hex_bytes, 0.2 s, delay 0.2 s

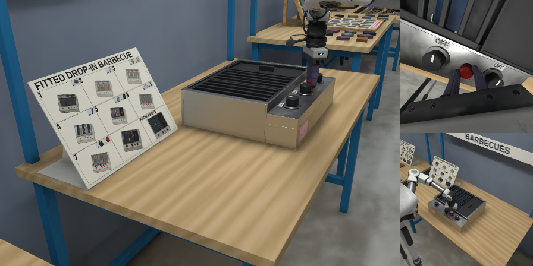R 382 418 1329, 0 100 -1, -10 1 100, 29. Base. Camera 543, -1 42 91, 100 2 0

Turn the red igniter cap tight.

8018008007FB7EECE0CC1800800800
